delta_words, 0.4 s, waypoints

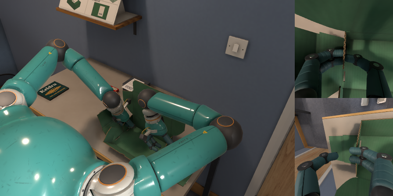R 74 756 651, 26 95 -19, -76 32 57, 23, tips 0 -21 129, 12 20 130, -12 19 130. L -84 835 879, 20 92 34, 80 5 -60, 0, tips 0 8 129, 12 -6 130, -12 -6 130. Base. Camera 871, 1 61 79, 100 -2 0

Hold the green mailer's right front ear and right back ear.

R left 2 down 6 near 3 tipaway 0 open 1t500500500i500500500m500500500 L left 1 down 4 near 1 tipnear 1t500487491i500513494m500512491 B500500500
